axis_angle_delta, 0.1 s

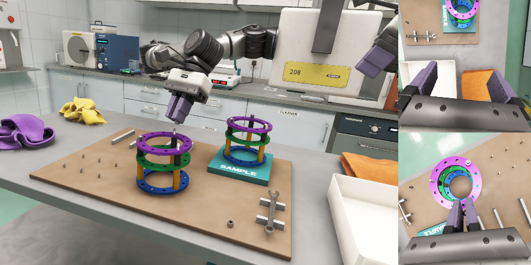R 553 -311 155, 52 -14 -85, -25 -97 1, 9. L 435 64 296, -7 -45 -89, -98 19 -2, 94. Camera 1055 -87 317, -89 -29 -34, -34 94 8

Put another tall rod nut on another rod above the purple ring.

right position: 0.7 0.0 -0.2; gripper: 0.6
left position: 0.0 0.0 0.0
